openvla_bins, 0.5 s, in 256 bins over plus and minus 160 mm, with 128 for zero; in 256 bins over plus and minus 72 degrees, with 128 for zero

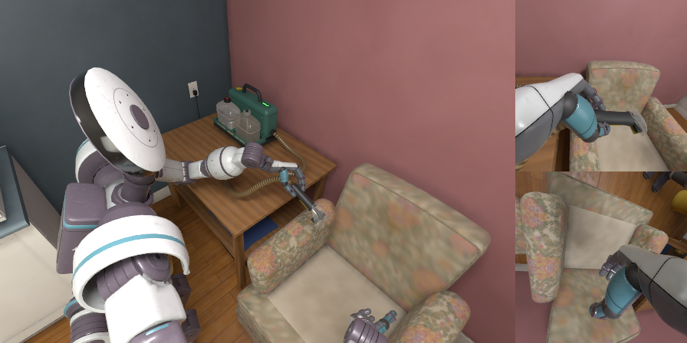R 402 477 883, 81 -11 58, -47 47 75, 70, tips 21 13 153, 30 103 154, 6 104 154. L 172 80 1157, 43 89 15, -75 44 -49, 25, tips 22 -32 153, 30 -80 154, 6 -75 154. Base. Camera 1797, 0 -73 -68

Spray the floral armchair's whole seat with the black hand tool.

128 128 128 128 128 128 150 128 128 128 128 128 128 128 128 128 128 128 128 128 128 128 22 127 127 128 128 128 128 128 128 128 127 129 128
